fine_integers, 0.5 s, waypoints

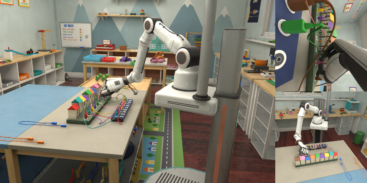R 716 -107 805, 77 -9 -64, 27 94 20, 0, tips 23 52 154, 26 81 157, 9 65 88, -14 61 79, -31 60 72. Base. Camera -274 1303 1338, 43 -86 -28, -89 -45 2
71626,-10658,80546,4197,22219,742,0,2328,5206,15429,2571,8056,15690,929,6460,8793,-1420,6139,7870,-3139,5989,7160,0,0,0

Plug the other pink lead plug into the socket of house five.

71649,-10648,79061,4202,22221,746,0,2923,8211,13728,3269,5161,13788,932,6440,8853,-1426,6152,7916,-3106,5920,7162,-8,-11,0
